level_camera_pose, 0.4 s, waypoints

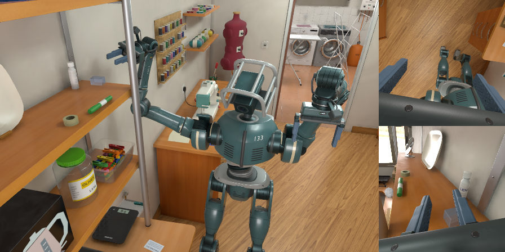R -302 300 1108, -59 9 -80, -77 -33 54, 36. L 401 471 768, 0 100 0, -97 0 26, 110. Camera 1151, 0 48 88, 100 0 0
R424575527441509420423467554036 L600618442500600500403500526110

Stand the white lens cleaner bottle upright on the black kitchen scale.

R407572519420516442441497581036
